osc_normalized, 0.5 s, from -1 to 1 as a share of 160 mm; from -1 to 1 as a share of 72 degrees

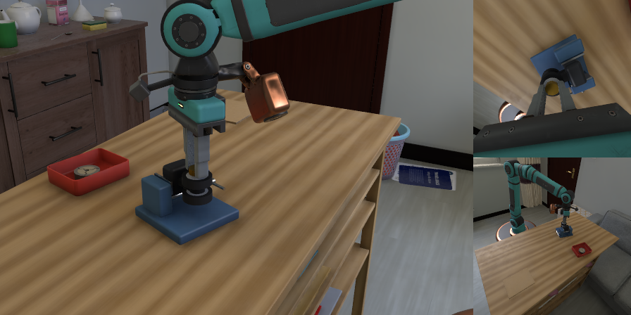R 693 117 889, 0 0 -100, 70 -71 0, 25. Camera 436 847 1246, 23 -88 -40, -97 -26 1

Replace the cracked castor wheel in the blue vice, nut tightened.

[0.002, 0.001, 0.000, 0.000, 0.000, -0.110, 1.00]
